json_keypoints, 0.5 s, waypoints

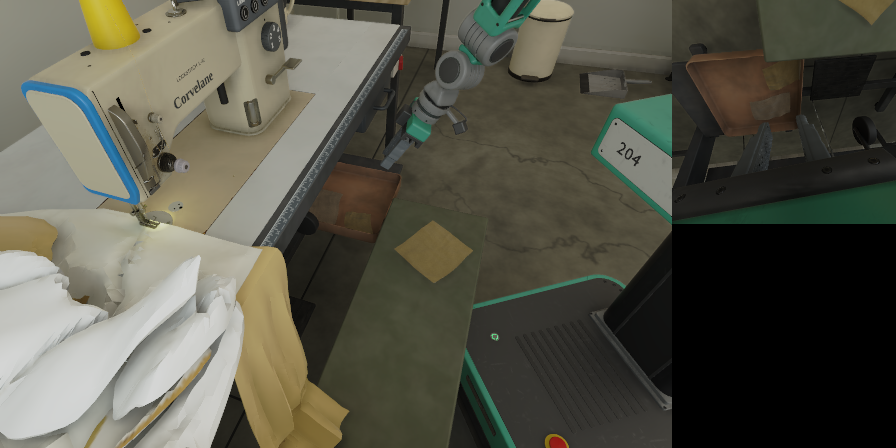R 340 -481 601, 45 -22 -87, 43 90 0, 35. Camera 627 268 1211, -13 -68 -73, -97 24 -5
{"arm": {"points": [286.3, -454.7, 704.8, 328.6, -505.4, 601.0, 352.1, -456.1, 600.9]}}

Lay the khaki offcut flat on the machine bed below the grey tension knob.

{"arm": {"points": [291.4, -456.5, 619.6, 333.1, -506.6, 515.2, 356.7, -457.2, 515.3]}}
